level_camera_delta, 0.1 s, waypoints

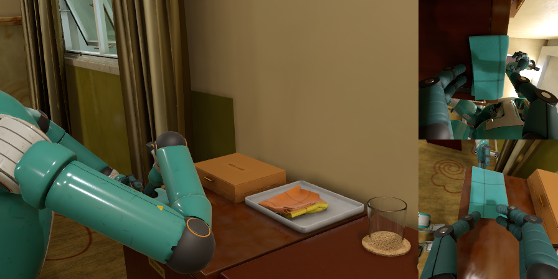R -156 442 1176, -21 68 70, 81 -28 51, 27, tips 0 -22 146, 12 21 147, -12 22 146. L -258 546 1375, 59 9 -80, 5 -100 -7, 79, tips 0 49 146, 12 -48 147, -12 -48 147. Base. Camera 520, -2 26 97, 100 7 0

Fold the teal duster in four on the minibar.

R489515536501500499501t500500500i500501500m500500500 L500500501499499500501t500500500i500500500m500500500 B500500500
